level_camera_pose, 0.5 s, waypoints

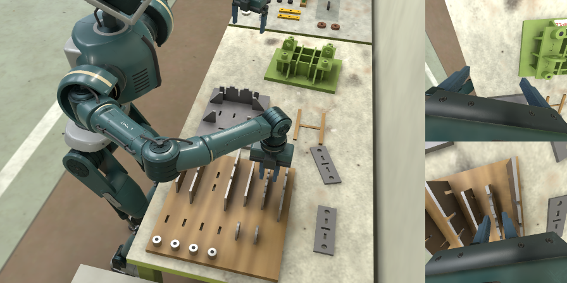R 161 944 797, 0 100 1, 97 0 -25, 26. L 137 856 1463, 0 100 1, 81 1 -58, 110. Base. Camera 1875, 0 71 70, 100 0 0
R540736449500600501597500475026 L534714616500600501581501442110 B500500500

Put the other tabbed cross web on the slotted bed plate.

R540741449501600501597500475026 L534714616500600501580501441110
